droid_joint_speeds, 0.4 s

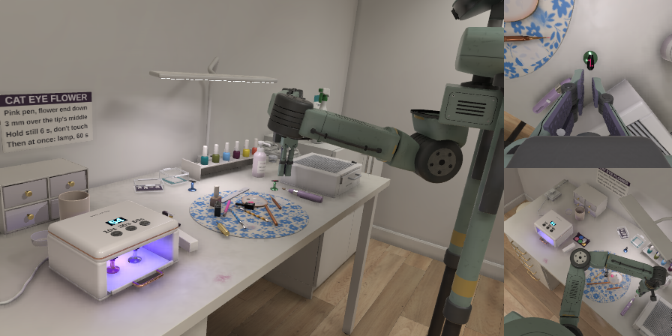R joints -29 101 88 105 -101 -90 -114, 672 -199 72, 0 1 -100, 61 -79 -1, 12. Torso joints 579. Base. Camera 233 1060 458, 39 -88 -28, -90 -43 9

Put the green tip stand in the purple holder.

[-0.01, -0.03, 0.02, -0.05, 0.03, 0.01, 0.06, 0.82, 0.000, 0.000, 0.000, 0.000]
